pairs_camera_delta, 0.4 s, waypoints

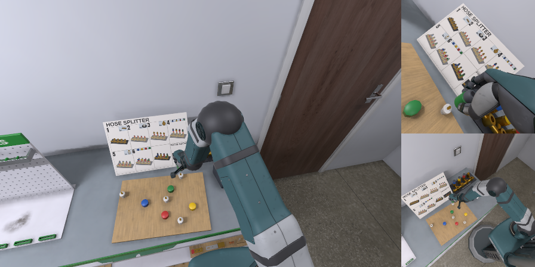R -101 160 958, -4 63 77, -45 -70 55, 21, tips 16 29 123, 24 65 125, 5 65 125. Base. Camera 928, 0 -69 -73

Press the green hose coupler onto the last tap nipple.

position x=+85 y=-56 z=+33 rotation rx=+0.1 ry=+6.9 rz=+6.6 grip=-15 thumb thumb_x=+4 thumb_y=+34 thumb_z=-15 index index_x=-3 index_y=-19 index_z=-7 middle middle_x=+1 middle_y=-18 middle_z=-8 | base forward=+0 left=+0 turn_left=+0.0
